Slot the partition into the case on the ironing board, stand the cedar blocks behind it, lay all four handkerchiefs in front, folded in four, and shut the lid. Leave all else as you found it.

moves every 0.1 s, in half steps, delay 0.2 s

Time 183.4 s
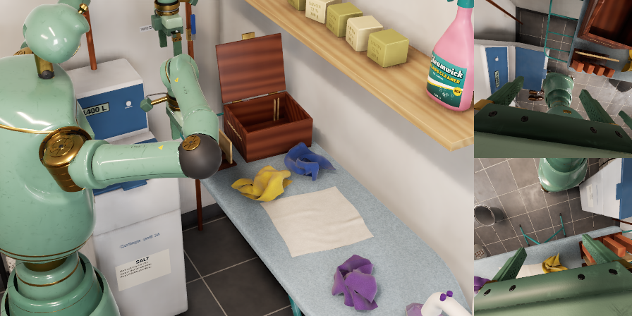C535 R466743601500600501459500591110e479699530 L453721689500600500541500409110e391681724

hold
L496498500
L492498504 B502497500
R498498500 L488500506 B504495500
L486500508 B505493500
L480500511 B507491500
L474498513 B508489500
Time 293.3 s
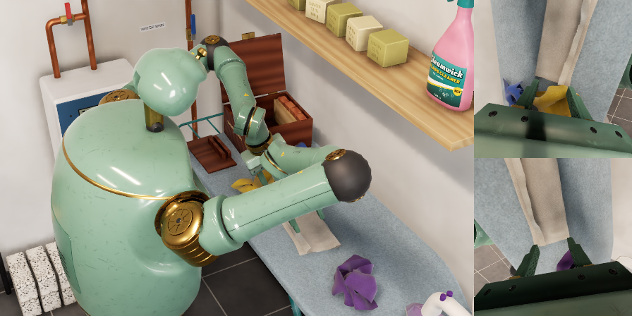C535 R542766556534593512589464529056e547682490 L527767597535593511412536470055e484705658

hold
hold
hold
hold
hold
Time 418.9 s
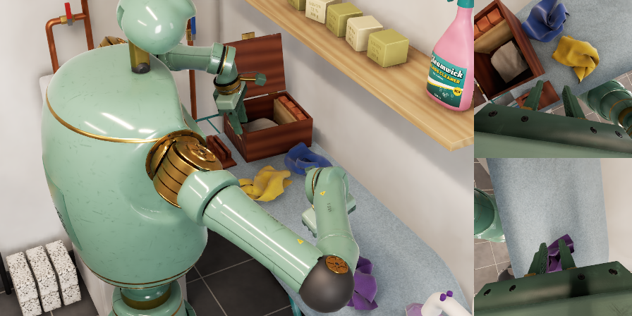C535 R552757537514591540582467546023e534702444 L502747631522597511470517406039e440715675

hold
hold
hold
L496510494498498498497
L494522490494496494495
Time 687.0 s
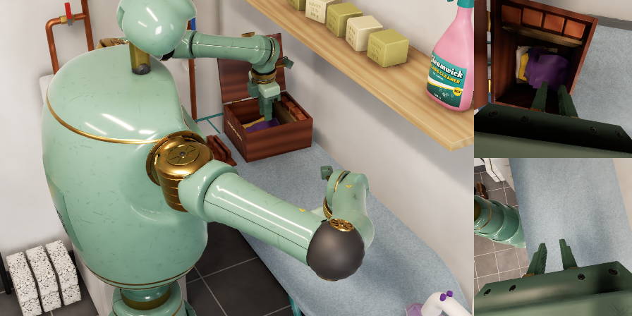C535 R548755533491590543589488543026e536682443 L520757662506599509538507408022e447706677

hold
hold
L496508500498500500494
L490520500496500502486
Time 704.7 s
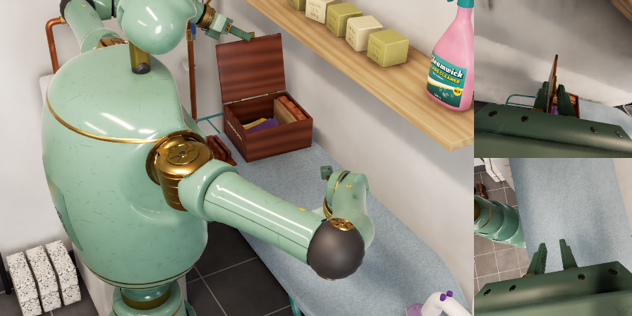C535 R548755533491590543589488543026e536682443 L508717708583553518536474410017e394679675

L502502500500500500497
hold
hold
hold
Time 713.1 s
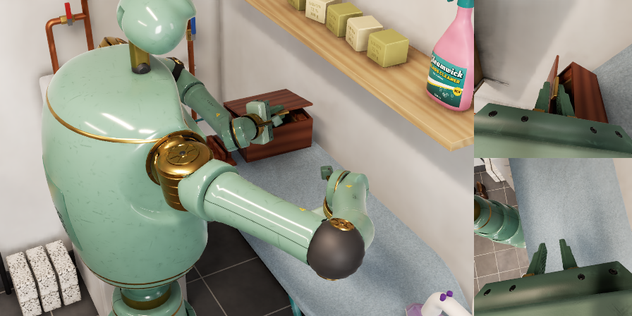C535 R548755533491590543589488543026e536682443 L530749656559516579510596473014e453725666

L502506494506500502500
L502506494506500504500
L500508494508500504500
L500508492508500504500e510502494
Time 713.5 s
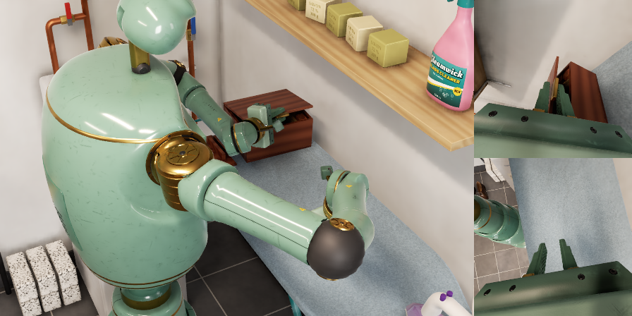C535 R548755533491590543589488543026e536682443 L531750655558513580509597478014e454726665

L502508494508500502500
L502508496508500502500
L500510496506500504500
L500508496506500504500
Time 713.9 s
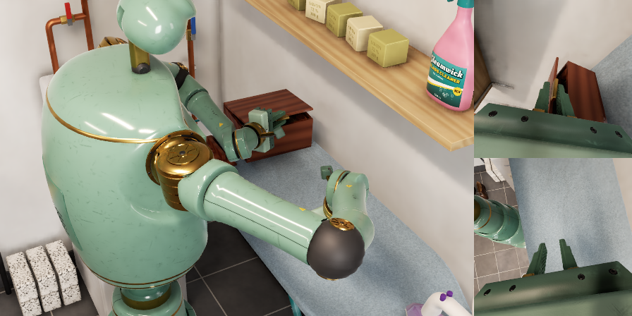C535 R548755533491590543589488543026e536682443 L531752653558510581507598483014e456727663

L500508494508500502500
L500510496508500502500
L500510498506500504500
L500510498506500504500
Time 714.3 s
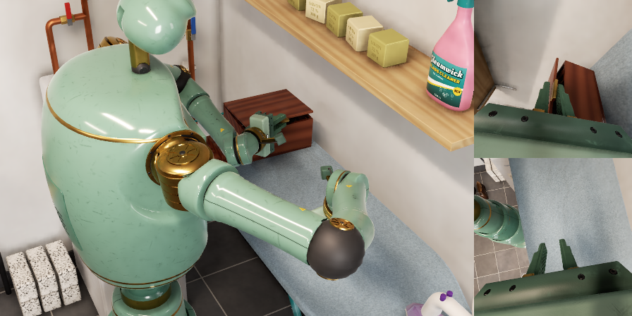C535 R548755533491590543589488543026e536682443 L532754652558507581504599489014e457728662

L500510498506500502500
L500510498504500502500
L500510500504500502500
L500510500504500502500
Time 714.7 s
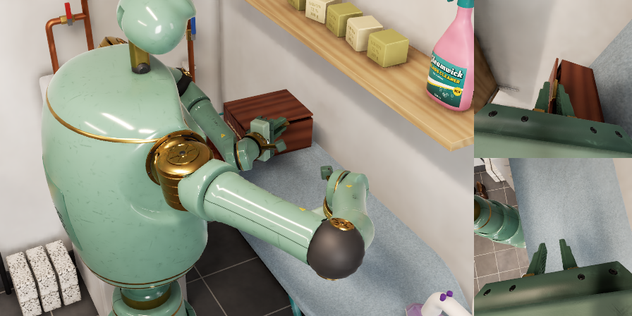C535 R548755533491590543589488543026e536682443 L532756652558504582502600494014e457729660

L498510500
L498508500502500500500
hold
hold
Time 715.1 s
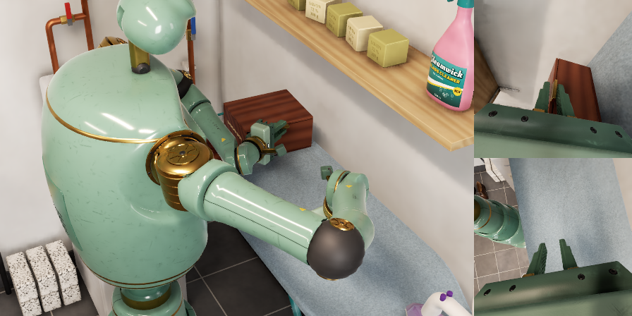C535 R548755533491590543589488543026e536682443 L532759652558503582501600496014e458730659

L500498500
hold
hold
R498498498500500500508 L494498490500500500507
R496494498500500500518 L489498480500500500515
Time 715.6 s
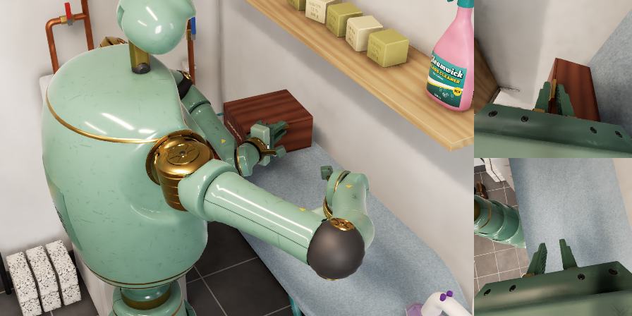C535 R548755533491590543589488543026e536682443 L532759652558502582501600497014e458731659

R496492498 L485500472
R496492498500500500511 L483498468500500500515
R494490498 L481492466500500502500
R494488498500500500514 L481486466498500504520
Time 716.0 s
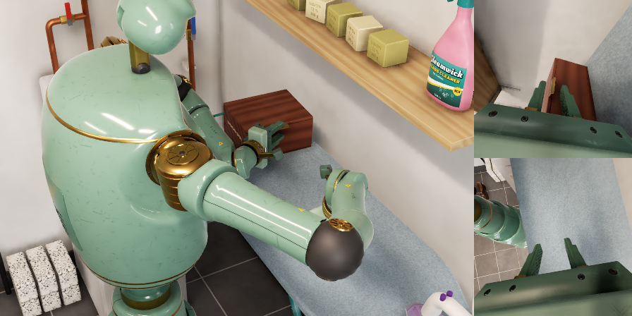C535 R548754532491590543589488543055e535682442 L530759648558502582501600496043e457733658

R492488496 L479480465498500506500
R492488496500500500513 L477476463496500508518e479530479
R494488496 L477472465496500510500e475534477
R494488496500500500512 L477468467496500510511e477532475
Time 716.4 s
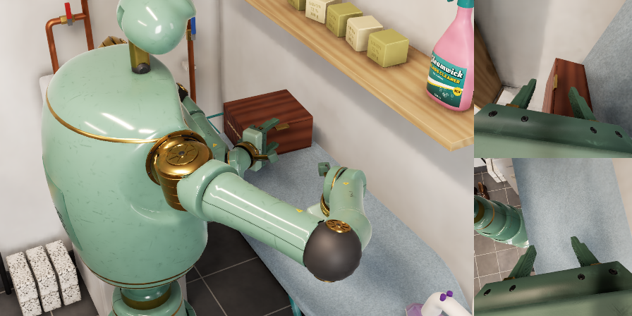C535 R546751532491590543589488543082e534681441 L526756640558506581497600495078e454737654

R492488498 L481466472496500510500e481526474
R492490498500500500509 L483464478496500510510e483524474
R494492498 L486468482496500508500e485522474
R496492498500500500507 L488472484498500506507e489522472
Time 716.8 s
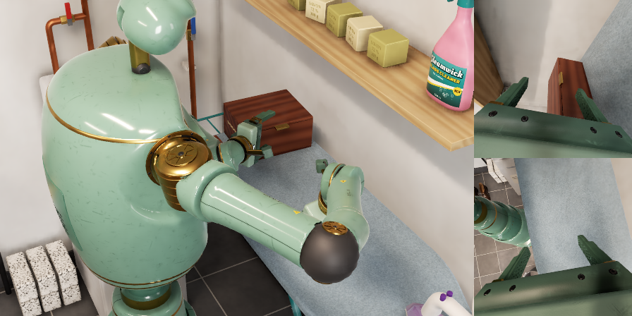C535 R545749531491590543589488543103e533681440 L521749633557514581489599491104e450744649

R496492498 L490474486498498506500
R494494498 L490478488498498506500
R496496498 L494486492
hold
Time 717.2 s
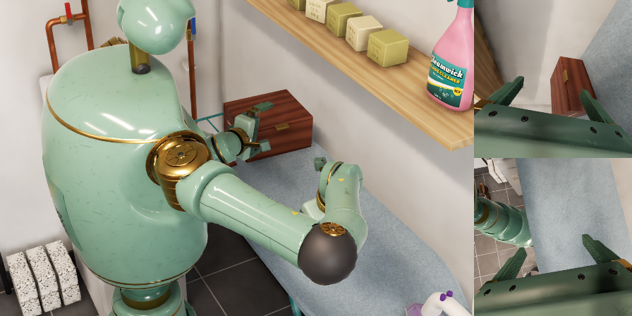C535 R544747531491590543589488543110e532681439 L519744630556519581483598488110e447749644

hold
hold
hold
hold
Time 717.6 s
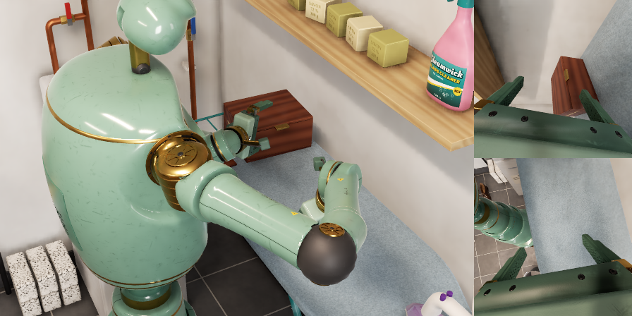C535 R544747531491590543589488543110e532681439 L518743629555520581482598488110e447750642

hold
hold
hold
hold
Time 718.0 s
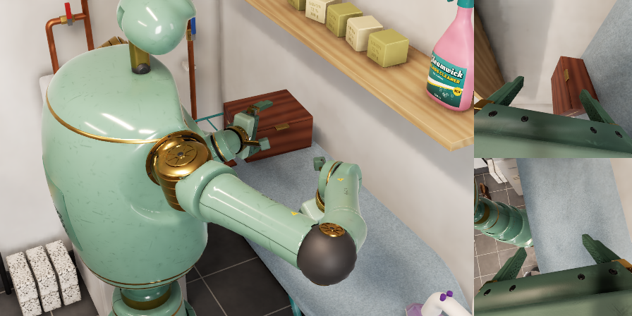C535 R544747531491590543589488543110e532681439 L518743629555520581482598488110e447750642

hold
hold
hold
hold
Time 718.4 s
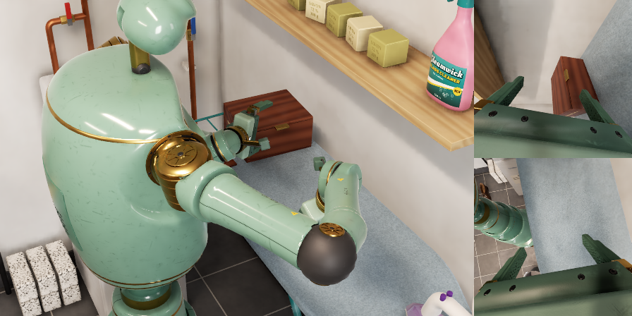C535 R544747531491590543589488543110e532681439 L518743629555520581482598488110e447750642

done
